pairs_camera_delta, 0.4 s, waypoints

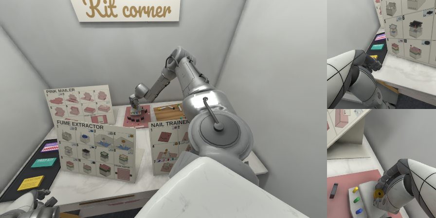R -238 -18 915, -1 75 66, -73 -46 51, 18, tips 15 30 134, 26 65 135, 6 64 135, -11 47 60. L -413 356 393, 0 75 66, 80 40 -46, 104, tips 9 10 133, 25 -112 135, 6 -113 135, -11 -113 131. Base. Head -53 41. Camera 660, 0 -75 -66

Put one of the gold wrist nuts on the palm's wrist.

R: position x=+3 y=+0 z=+1 rotation rx=-0.1 ry=+38.0 rz=+33.1 grip=-15 thumb thumb_x=-3 thumb_y=+15 thumb_z=-4 index index_x=-1 index_y=-5 index_z=-2 middle middle_x=+0 middle_y=-5 middle_z=-2 ring ring_x=+0 ring_y=-1 ring_z=+0 | L: position x=+0 y=+0 z=+1 rotation rx=+0.0 ry=+0.1 rz=-0.1 | base forward=+0 left=+0 turn_left=+0.0 | head pan=+0.1 tilt=+0.0
